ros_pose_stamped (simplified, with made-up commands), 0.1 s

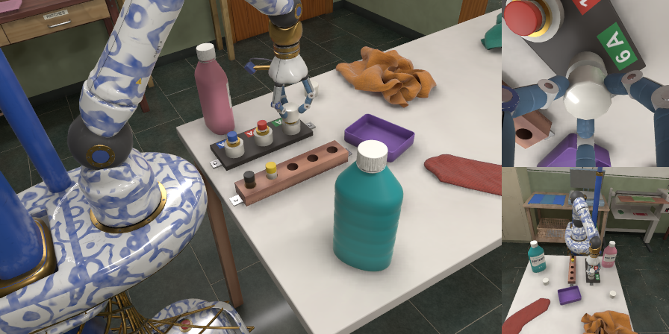R 508 87 83, 0 0 -100, 92 39 0, 37, tips 0 -25 146, 24 13 146, -23 14 145. Base. Camera 60 -683 669, 29 70 -65, 88 -47 -11
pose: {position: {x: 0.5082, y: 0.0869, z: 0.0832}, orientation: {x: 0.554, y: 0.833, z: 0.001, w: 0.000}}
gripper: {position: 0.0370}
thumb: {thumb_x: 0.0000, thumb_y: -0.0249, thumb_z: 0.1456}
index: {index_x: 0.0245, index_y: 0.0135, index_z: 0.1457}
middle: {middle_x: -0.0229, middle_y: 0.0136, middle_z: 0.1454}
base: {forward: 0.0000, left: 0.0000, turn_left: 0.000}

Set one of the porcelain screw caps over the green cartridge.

pose: {position: {x: 0.5083, y: 0.0874, z: 0.0820}, orientation: {x: 0.734, y: 0.679, z: 0.001, w: -0.002}}
gripper: {position: 0.0221}
thumb: {thumb_x: 0.0000, thumb_y: -0.0086, thumb_z: 0.1385}
index: {index_x: 0.0005, index_y: 0.0026, index_z: 0.1347}
middle: {middle_x: -0.0004, middle_y: 0.0010, middle_z: 0.1341}
base: {forward: -0.0001, left: 0.0000, turn_left: 0.000}
